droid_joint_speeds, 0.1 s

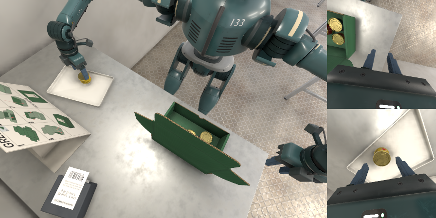R joints 69 87 -78 101 -95 78 -153, 394 -492 65, 8 -2 -100, 23 97 0, 78. L joints 96 72 -85 105 94 -100 29, 423 374 181, 0 0 -100, 8 100 0, 34. Torso joints 346. Base. Camera 646 51 670, -41 -15 -90, -47 88 6

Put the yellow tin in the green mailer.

[-0.17, -0.06, -0.11, -0.05, -0.12, -0.27, 0.10, 0.37, 0.00, 0.00, 0.00, 0.00, 0.00, 0.00, 0.00, 0.69, 0.000, 0.000, 0.000, 0.00]
